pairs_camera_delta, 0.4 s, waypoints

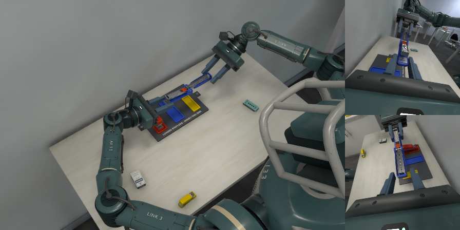R 132 -140 1297, -67 72 20, -57 -67 48, 40. L -19 -44 1248, 81 -35 47, 57 66 -49, 28. Base. Camera 1124, -1 -58 -81

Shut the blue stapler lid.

R: position x=-5 y=+7 z=+3 rotation rx=-0.9 ry=-1.5 rz=+1.3 | L: position x=+0 y=+0 z=+0 rotation rx=+0.1 ry=+0.1 rz=-0.1 grip=-5 | base forward=+0 left=+0 turn_left=+0.0
